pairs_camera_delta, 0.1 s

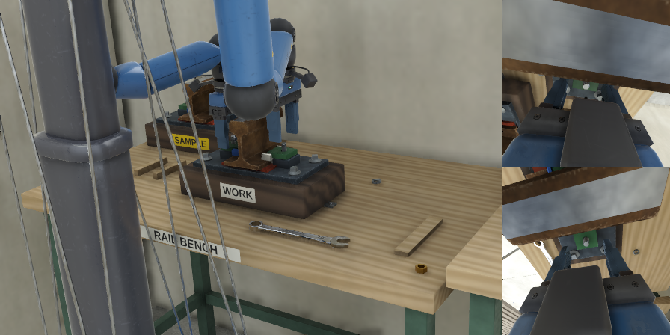R 75 -81 1626, 7 94 33, 58 -31 75, 62. L -47 -69 1724, 7 94 33, -57 32 -76, 62. Base. Camera 631, -8 -94 -33

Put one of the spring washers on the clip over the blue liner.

R: position x=+0 y=+0 z=+0 | L: position x=-1 y=-28 z=+1 rotation rx=-1.2 ry=-7.1 rz=-2.2 grip=-16 | base forward=+0 left=+0 turn_left=+0.0
